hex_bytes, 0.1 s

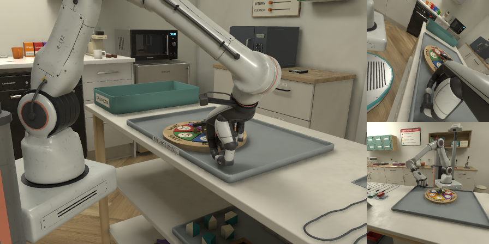R 100 350 824, 0 100 0, -26 0 97, 5, tips 24 46 154, 25 84 156, 9 61 100, -14 57 89, -30 56 80. Base. Camera 366, 0 28 96, 100 -1 0

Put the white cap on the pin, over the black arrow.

7F881A72C800800800FFF80080080080080080C80080080080080C7F3800800800800800800
